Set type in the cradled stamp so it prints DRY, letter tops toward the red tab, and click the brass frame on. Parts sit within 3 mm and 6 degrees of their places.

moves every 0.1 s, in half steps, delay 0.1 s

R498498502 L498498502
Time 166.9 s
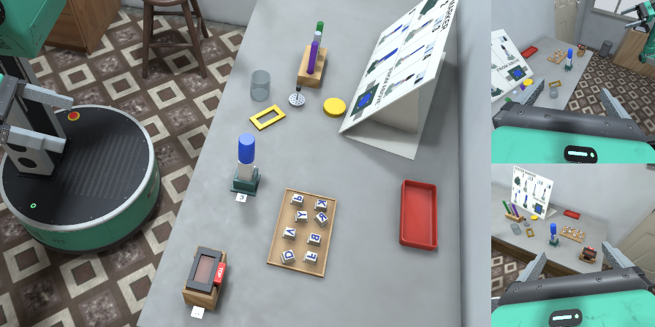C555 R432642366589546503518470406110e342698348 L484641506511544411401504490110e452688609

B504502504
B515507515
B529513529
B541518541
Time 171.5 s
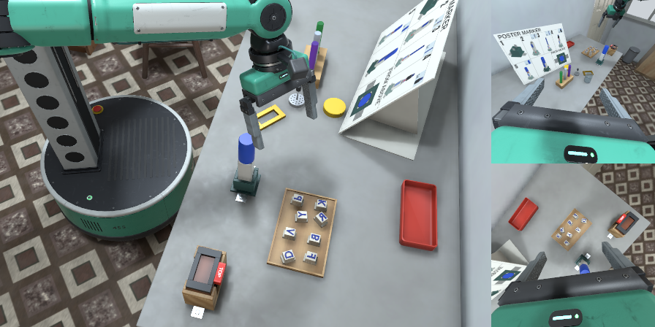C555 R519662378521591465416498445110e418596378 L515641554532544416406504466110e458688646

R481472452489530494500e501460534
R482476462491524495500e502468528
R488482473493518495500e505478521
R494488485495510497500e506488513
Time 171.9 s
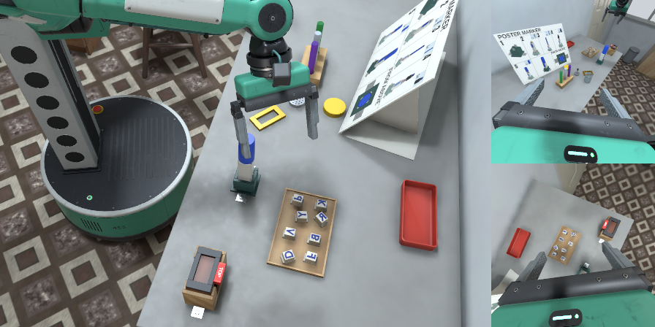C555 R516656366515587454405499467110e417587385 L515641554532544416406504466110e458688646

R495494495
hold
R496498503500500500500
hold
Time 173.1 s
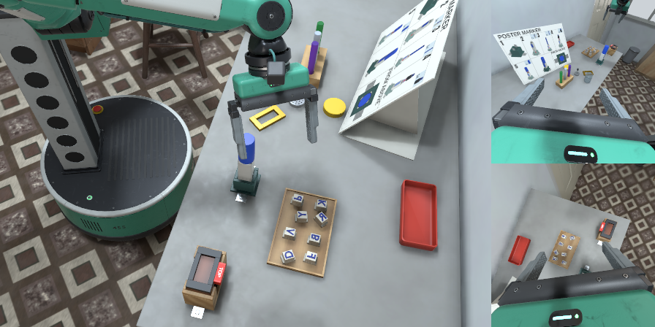C555 R515655365514586452404500472110e416585387 L515641554532544416406504466110e458688646

R497516494500500500460e506520483
R498538486500500500460e507540465
R499564478500500500460e515542463
R502580471500500500468
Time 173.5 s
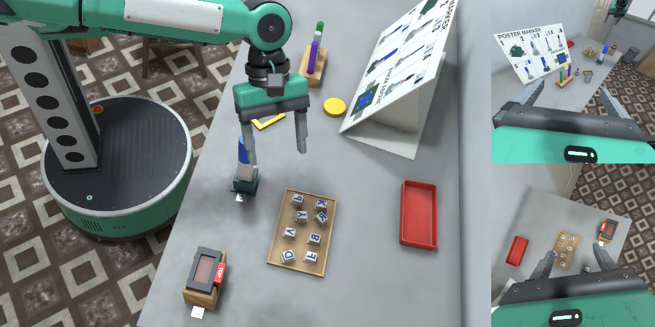C555 R515660363514586452404500472070e416589383 L515641554532544416406504466110e458688646

R506590471
R508594473
R510596474
R512598474
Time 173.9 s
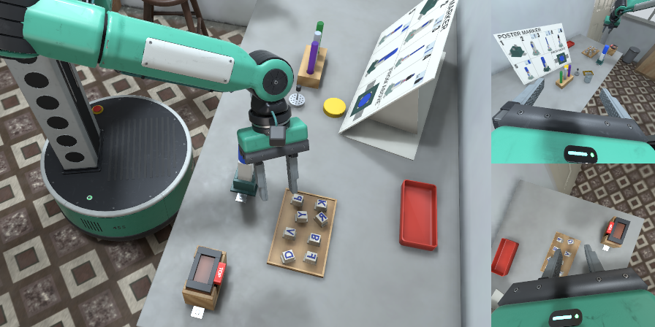C555 R517681356514586452404499472044e422598377 L515641554532544416406504466110e458688646

R515598478
R517596481
R518592485500500498500
R514586488
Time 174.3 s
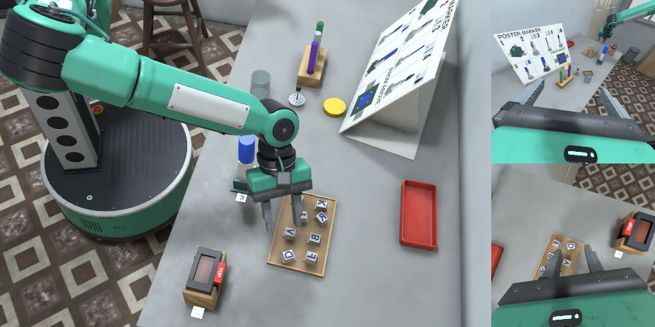C555 R521704351514586452404499472044e431608373 L515641554532544416406504466110e458688646

R509568493
R504546497
R500522502
hold
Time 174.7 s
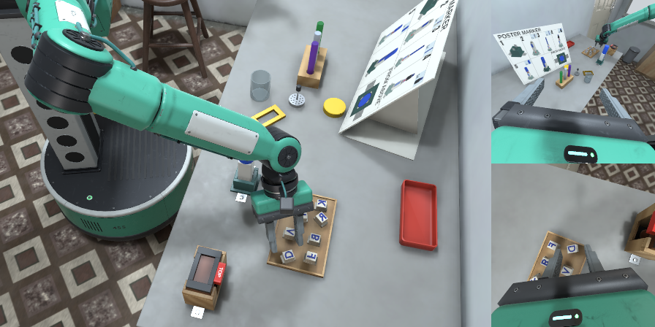C555 R523718349514586451404500472044e438617371 L515641554532544416406504466110e458688646

hold
hold
R504514497500498500487
R507530493500496500500
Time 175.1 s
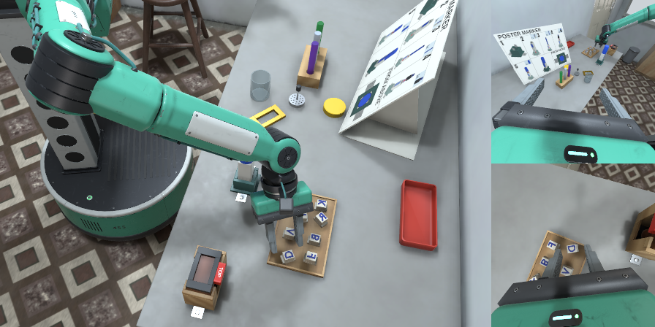C555 R523718349514586451404500472044e439617371 L515641554532544416406504466110e458688646

R505534493500496500500
R501528496
R500514500
hold
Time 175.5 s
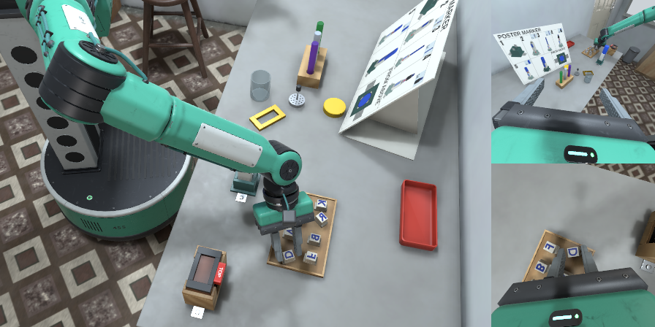C555 R525726347515586452405500470031e442622371 L515641554532544416406504466110e458688646

R496496503
R496496501
R496496501500500500478
hold
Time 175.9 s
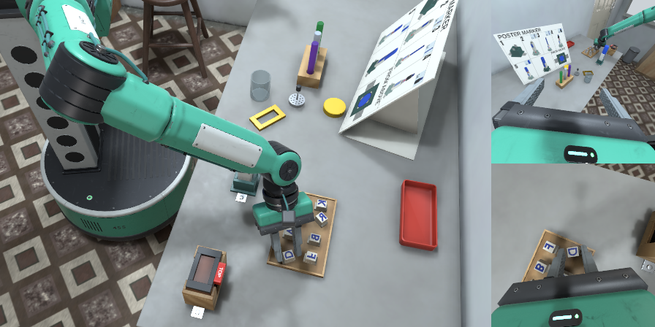C555 R525726347515586452405500470031e442622371 L515641554532544416406504466110e458688646

hold
hold
R498494500
R498478500
R496458501
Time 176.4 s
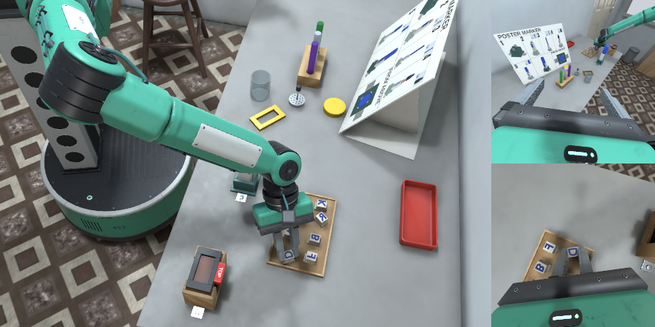C555 R525725347515586452405500470020e442622371 L515641554532544416406504466110e458688646

R486434500500504498500e476468504
R471418498500510500500
R451416495500518500500
R432424490498524500500
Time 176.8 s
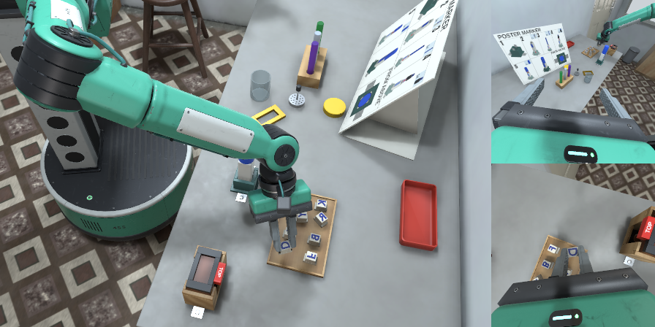C555 R520711347513586451403501474020e435615371 L515641554532544416406504466110e458688646

R417436484498530502500
R408450481500534502500e454454515
R406462478500536502500e456456519
R406474478500536502500
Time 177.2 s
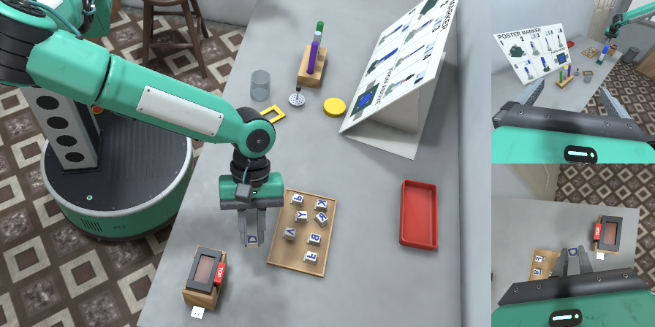C555 R503699343502586450400501497020e422605372 L515641554532544416406504466110e458688646

R407490475500536502500
R416504476498532502500
R443520484498522502500
R473528494500510500500
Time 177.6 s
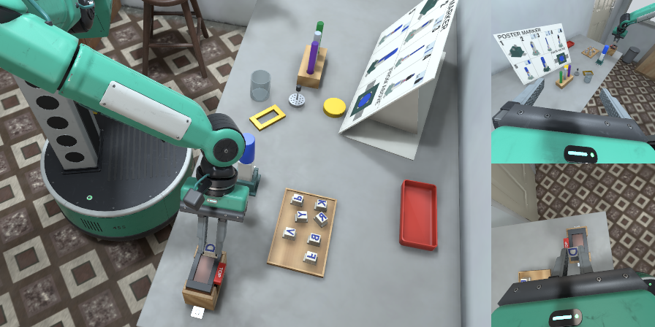C555 R484698338490586450402500521020e413599375 L514641554532544416406504466110e458688646

R490520498500504500500
hold
R496498503
hold
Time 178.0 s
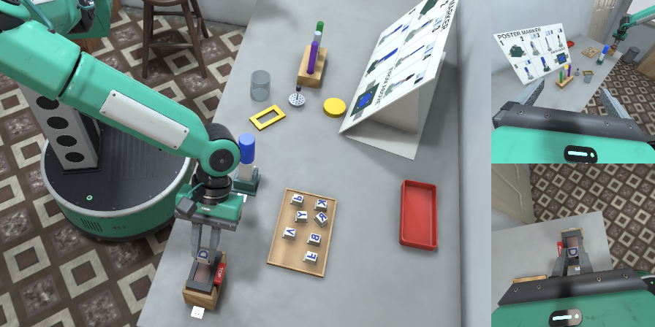C555 R482702337488586451403500524020e414600374 L515641554532544416406504466110e458688646

hold
R497498496
R497500492
R497502490
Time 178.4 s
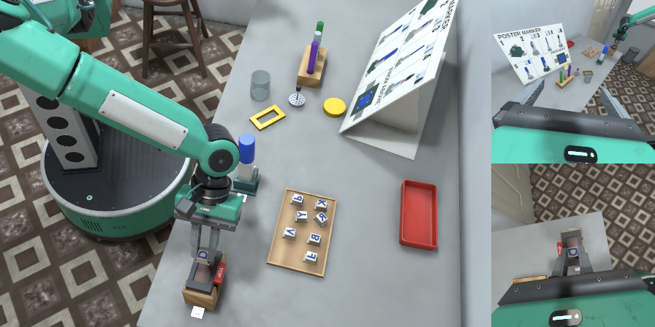C555 R482702337488586451403500524020e414600374 L515641554532544416406504466110e458688646

R497502490
R497500492
R495500493
R495500491500498500500
